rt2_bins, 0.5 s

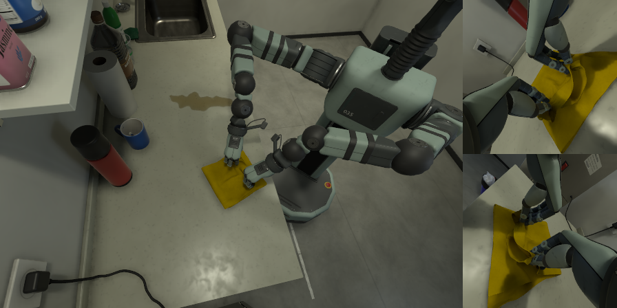R 478 -291 35, 5 2 -100, 94 34 5, 0, tips 12 34 106, 23 41 105, 2 45 107, -10 38 102. L 506 -210 36, 7 -5 -100, -80 60 -9, 0, tips 14 -33 105, 18 -43 106, 3 -38 105, -11 -38 102. Camera 822 -136 755, -44 -22 -87, -55 83 7

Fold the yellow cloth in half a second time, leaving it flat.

0 120 131 121 125 130 128 255 128 128 128 128 128 128 128 128 128 128 128 128 121 131 119 135 138 139 255 128 128 128 128 128 128 128 128 128 128 128 128
